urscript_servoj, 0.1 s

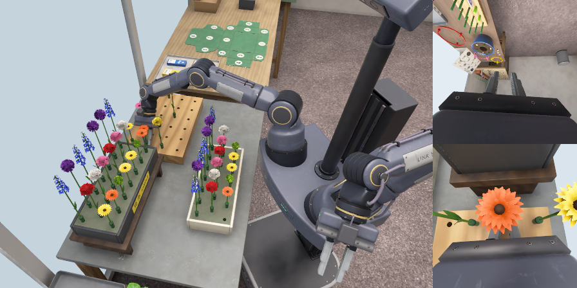R joints 43 68 -11 42 34 71 59, 542 -511 820, 30 52 -80, 86 -51 0, 14. L joints 13 -34 15 126 -49 57 57, 302 369 1234, 51 51 -69, -71 71 0, 26. Torso joints 576. Base. Camera 618 503 1914, -25 -61 -75, -93 37 1
servoj([0.7558, 1.1821, -0.1863, 0.7370, 0.5878, 1.2320, 1.0262]) # right
rq_move(224) # right
servoj([0.2213, -0.5965, 0.2597, 2.2011, -0.8621, 0.9983, 1.0029]) # left
rq_move(195) # left
set_torso([0.576])
set_base([0.000, 0.000, 0.0000])

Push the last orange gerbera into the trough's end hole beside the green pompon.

servoj([0.7506, 1.1652, -0.1870, 0.7513, 0.5868, 1.2334, 1.0297]) # right
rq_move(226) # right
set_base([0.000, 0.000, -0.0001])
